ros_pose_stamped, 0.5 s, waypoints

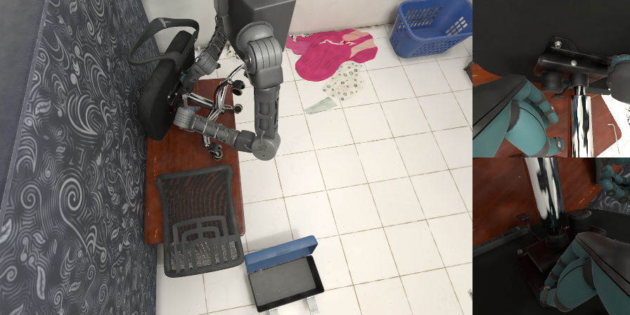R 284 -94 688, 29 -84 -46, 52 55 -66, 0, tips 15 36 124, 16 56 125, 7 44 68, -10 40 60. L 288 94 667, -69 -38 -62, -73 42 55, 22, tips 15 -29 124, 21 -66 126, 4 -66 125, -12 -66 122. Base. Camera 322 795 1839, -12 -32 -94, -95 32 1
right_pose: {position: {x: 0.2839, y: -0.0941, z: 0.6877}, orientation: {x: 0.169, y: 0.839, z: -0.445, w: 0.265}}
right_gripper: {position: 0.0000}
right_thumb: {thumb_x: 0.0155, thumb_y: 0.0356, thumb_z: 0.1245}
right_index: {index_x: 0.0161, index_y: 0.0556, index_z: 0.1254}
right_middle: {middle_x: 0.0066, middle_y: 0.0437, middle_z: 0.0679}
right_ring: {ring_x: -0.0099, ring_y: 0.0404, ring_z: 0.0600}
left_pose: {position: {x: 0.2881, y: 0.0944, z: 0.6668}, orientation: {x: 0.536, y: -0.724, z: -0.058, w: 0.431}}
left_gripper: {position: 0.0223}
left_thumb: {thumb_x: 0.0152, thumb_y: -0.0285, thumb_z: 0.1243}
left_index: {index_x: 0.0210, index_y: -0.0656, index_z: 0.1257}
left_middle: {middle_x: 0.0041, middle_y: -0.0660, middle_z: 0.1252}
left_ring: {ring_x: -0.0124, ring_y: -0.0662, ring_z: 0.1217}
base: {forward: 0.0000, left: 0.0000, turn_left: 0.000}

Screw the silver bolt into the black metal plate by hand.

right_pose: {position: {x: 0.2814, y: -0.0968, z: 0.6883}, orientation: {x: 0.312, y: 0.849, z: -0.122, w: 0.409}}
right_thumb: {thumb_x: 0.0162, thumb_y: 0.0467, thumb_z: 0.1211}
right_index: {index_x: 0.0179, index_y: 0.0448, index_z: 0.1216}
right_middle: {middle_x: 0.0066, middle_y: 0.0448, middle_z: 0.0632}
right_ring: {ring_x: -0.0099, ring_y: 0.0424, ring_z: 0.0556}
left_pose: {position: {x: 0.2880, y: 0.0932, z: 0.6667}, orientation: {x: 0.536, y: -0.724, z: -0.058, w: 0.431}}
left_thumb: {thumb_x: 0.0152, thumb_y: -0.0282, thumb_z: 0.1244}
left_index: {index_x: 0.0209, index_y: -0.0656, index_z: 0.1258}
left_middle: {middle_x: 0.0041, middle_y: -0.0657, middle_z: 0.1244}
left_ring: {ring_x: -0.0125, ring_y: -0.0656, ring_z: 0.1217}
base: {forward: 0.0000, left: -0.0001, turn_left: 0.000}
